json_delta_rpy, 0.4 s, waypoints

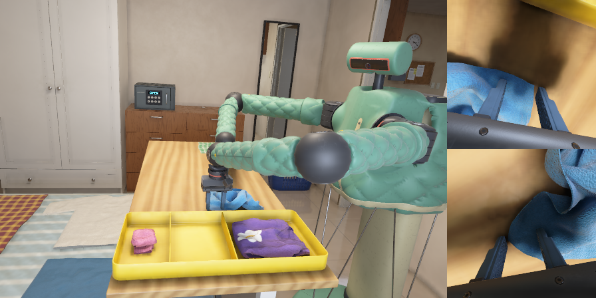R 637 -102 13, 0 0 -100, 22 98 0, 45. L 689 69 13, 0 0 -100, 100 7 0, 44. Base. Camera 862 1107 546, -17 -95 -28, -98 16 7

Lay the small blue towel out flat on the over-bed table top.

{"right": {"position": {"x": -0.2, "y": 0.0, "z": -1.7}, "rotation": {"roll": -0.2, "pitch": 0.2, "yaw": 0.0}}, "left": {"position": {"x": -0.1, "y": 0.3, "z": -2.3}, "rotation": {"roll": 0.1, "pitch": 0.2, "yaw": 0.3}, "grip": 0.44}, "base": {"forward": 0.0, "left": 0.5, "turn_left": 0.0}}
